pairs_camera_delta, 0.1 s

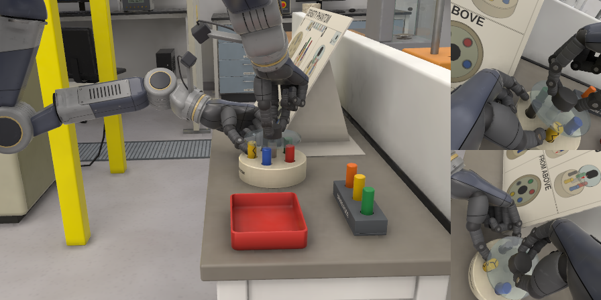R 83 -41 816, 4 94 33, 43 -32 85, 25, tips 14 28 124, 24 69 125, 6 67 125, -10 42 56, -22 42 51. L 66 -8 875, 45 72 -53, -87 23 -43, 31, tips 20 -15 124, 18 -79 126, 6 -44 72, -9 -41 65, -21 -40 58. Base. Camera 332, -3 -94 -34

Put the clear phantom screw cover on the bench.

R: position x=-2 y=+0 z=+2 rotation rx=-0.4 ry=-12.9 rz=-4.0 grip=-15 thumb thumb_x=+3 thumb_y=+16 thumb_z=-4 index index_x=-2 index_y=-12 index_z=-3 middle middle_x=+0 middle_y=-8 middle_z=-2 ring ring_x=+0 ring_y=+0 ring_z=+0 little little_x=+0 little_y=+0 little_z=+0 | L: position x=-1 y=+10 z=+2 rotation rx=+0.3 ry=-0.3 rz=+1.3 grip=+5 thumb thumb_x=-6 thumb_y=+4 thumb_z=+0 index index_x=-3 index_y=-3 index_z=+0 middle middle_x=+0 middle_y=+0 middle_z=-1 ring ring_x=+0 ring_y=+0 ring_z=-1 little little_x=+0 little_y=+0 little_z=+0 | base forward=+0 left=+0 turn_left=+0.0
